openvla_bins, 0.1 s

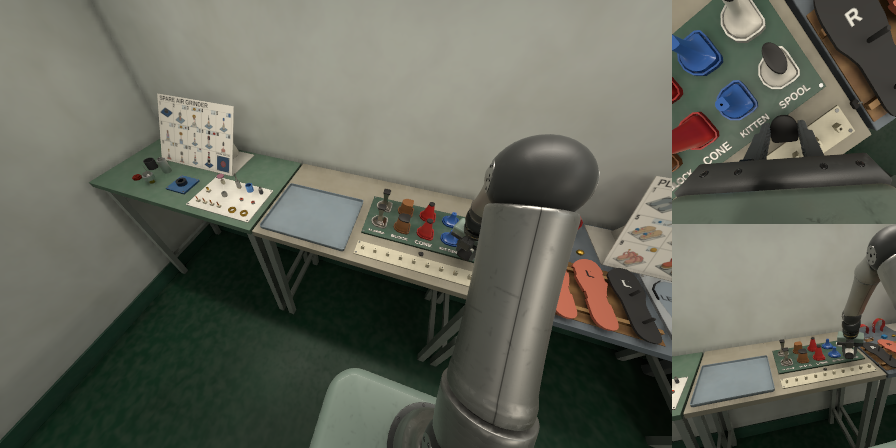R 424 91 791, 20 57 80, 63 55 -55, 38. Base. Camera 706, 0 -66 -75

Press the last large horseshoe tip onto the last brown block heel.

121 115 130 124 111 110 65 128 128 128
